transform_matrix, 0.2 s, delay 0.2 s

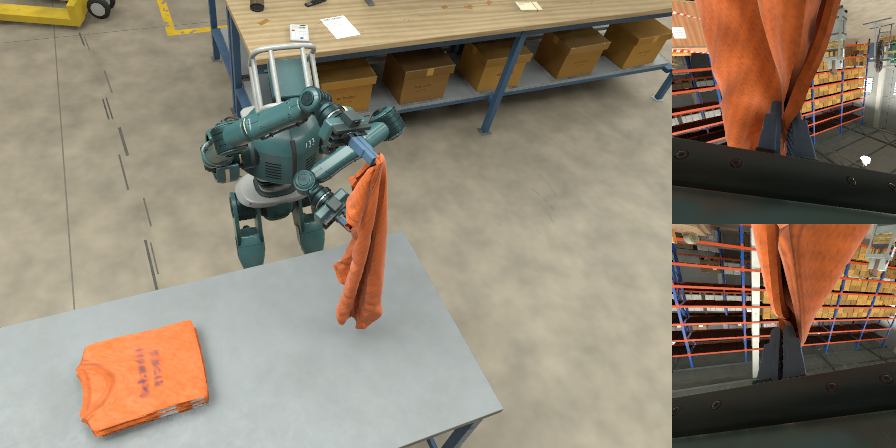R 590 20 1628, 96 29 -7, -29 90 -31, 2. L 525 63 1283, 86 47 -21, -40 86 31, 7. Base. Camera 1332 -424 2407, -58 30 -76, 36 93 9
right matrix: 0.029 -0.294 0.955 0.590 -0.318 0.903 0.287 0.020 -0.948 -0.312 -0.067 1.628; gripper: 0.002
left matrix: -0.325 -0.403 0.856 0.525 0.181 0.861 0.475 0.063 -0.928 0.309 -0.207 1.283; gripper: 0.007
base: 0.000 0.000 0.000

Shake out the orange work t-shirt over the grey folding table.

right matrix: 0.008 -0.287 0.958 0.581 -0.509 0.823 0.251 -0.011 -0.860 -0.490 -0.140 1.624; gripper: 0.000
left matrix: -0.401 -0.211 0.891 0.515 0.378 0.848 0.371 0.083 -0.835 0.486 -0.260 1.313
